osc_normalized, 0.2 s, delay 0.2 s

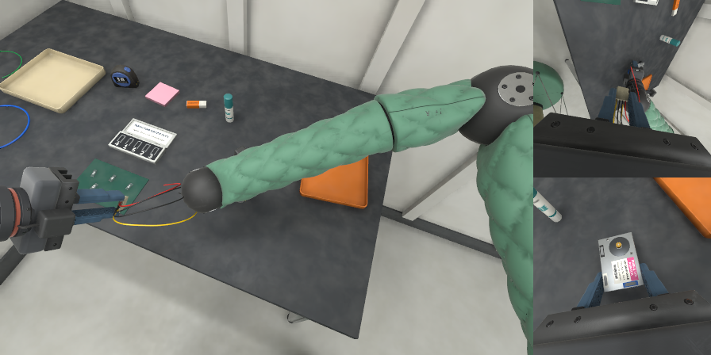R 747 71 843, 49 -41 -77, -64 -77 0, 60. L 631 309 1036, 29 -63 -72, 55 -51 66, 22. Camera 388 126 1473, 48 -17 -86, -23 -97 6

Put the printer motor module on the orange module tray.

[-0.023, -0.061, 0.160, 0.067, -0.046, 0.094, 0.09, 0.037, -0.190, 0.060, -0.155, 0.098, 0.023, 1.00]
